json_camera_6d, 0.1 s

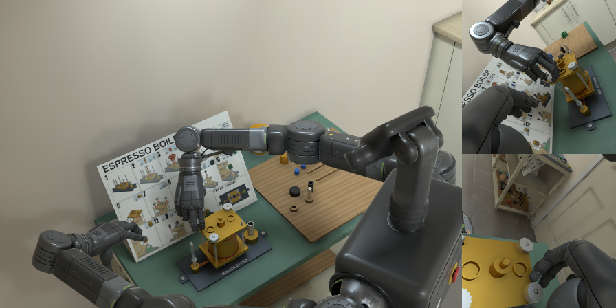R -86 178 1510, 5 77 63, -2 63 -77, 28, tips 15 25 124, 24 68 125, 7 68 125, -10 41 66, -21 39 59. L -257 246 1363, 24 57 79, -60 73 -34, 96, tips 15 12 123, 21 -106 124, 4 -106 125, -13 -107 122, -28 -104 102. Base. Camera 1281, -6 -75 -66
{"right": {"position": [-0.086, 0.178, 1.510], "rotation": [0.998, -0.031, -0.048, -0.017, 0.632, -0.775], "gripper": 0.028, "thumb": [0.015, 0.025, 0.124], "index": [0.024, 0.068, 0.125], "middle": [0.007, 0.068, 0.125], "ring": [-0.010, 0.041, 0.066], "little": [-0.021, 0.039, 0.059]}, "left": {"position": [-0.257, 0.246, 1.363], "rotation": [0.765, 0.387, -0.515, -0.597, 0.726, -0.341], "gripper": 0.096, "thumb": [0.015, 0.012, 0.123], "index": [0.021, -0.106, 0.124], "middle": [0.004, -0.106, 0.125], "ring": [-0.013, -0.107, 0.122], "little": [-0.028, -0.104, 0.102]}, "base": [0.000, 0.000, 0.000]}

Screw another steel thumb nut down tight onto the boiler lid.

{"right": {"position": [-0.086, 0.178, 1.511], "rotation": [0.998, -0.031, -0.051, -0.020, 0.634, -0.773], "gripper": 0.019, "thumb": [0.015, 0.029, 0.124], "index": [0.024, 0.064, 0.125], "middle": [0.007, 0.064, 0.125], "ring": [-0.010, 0.040, 0.065], "little": [-0.021, 0.039, 0.059]}, "left": {"position": [-0.257, 0.246, 1.363], "rotation": [0.765, 0.387, -0.515, -0.597, 0.727, -0.340], "gripper": 0.096, "thumb": [0.015, 0.012, 0.123], "index": [0.021, -0.106, 0.124], "middle": [0.004, -0.106, 0.125], "ring": [-0.013, -0.107, 0.122], "little": [-0.028, -0.104, 0.102]}, "base": [0.000, 0.000, 0.000]}
